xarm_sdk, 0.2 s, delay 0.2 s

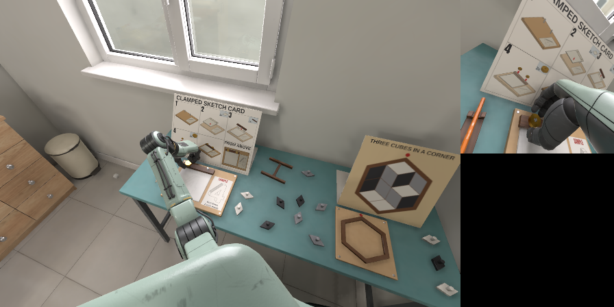R 92 681 799, 0 0 -100, 88 47 0, 34, tips 19 30 148, 31 82 150, 8 83 150, -14 48 79. Base. Head 68 48. Camera 59 73 1500, 25 62 -74, 93 -37 0
arm.set_servo_cartesian([92.5, 681.0, 799.1, 179.9, 0.3, 118.2])
arm.set_gripper_position(249)
arm.move_thumb(19.1, 29.8, 148.1)
arm.move_index(31.3, 82.3, 150.2)
arm.move_middle(8.2, 83.0, 149.9)
arm.move_ring(-13.6, 48.1, 79.2)
base.move(0.0, 0.0, 0.0)
head.move(68.0, 48.0)

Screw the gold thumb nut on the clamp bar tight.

arm.set_servo_cartesian([92.6, 680.8, 799.3, 179.7, -0.1, 152.9])
arm.set_gripper_position(245)
arm.move_thumb(19.2, 29.8, 148.1)
arm.move_index(31.2, 82.3, 150.3)
arm.move_middle(8.2, 83.2, 150.0)
arm.move_ring(-13.6, 48.1, 79.3)
base.move(-0.1, 0.0, 0.0)
